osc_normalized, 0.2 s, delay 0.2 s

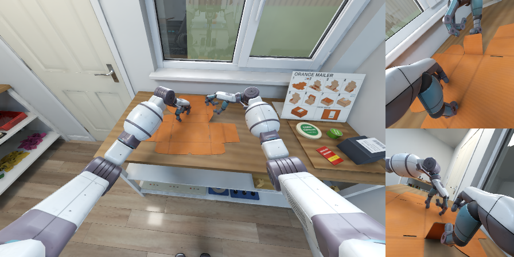R 833 -116 81, 1 60 -80, 35 75 56, 24, tips 26 28 131, 25 91 135, 9 54 93. L 824 61 19, 0 0 -100, -81 59 0, 41, tips 22 -17 148, 21 -101 150, 8 -54 93. Base. Head 0 48. Camera 170 0 621, 67 0 -74, 0 -100 0

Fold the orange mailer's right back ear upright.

[0.010, 0.181, -0.096, 0.000, 0.000, 0.000, 0.56, 0.000, 0.000, 0.000, 0.000, 0.000, 0.000, 0.000, 0.000, 0.000, 0.000, 0.000, 0.000, 0.000, 0.000, 0.000, 0.25, 0.000, 0.000, 0.000, 0.000, 0.000, 0.000, 0.000, 0.000, 0.000, 0.000, 0.000, 0.000, 0.000, 0.000]
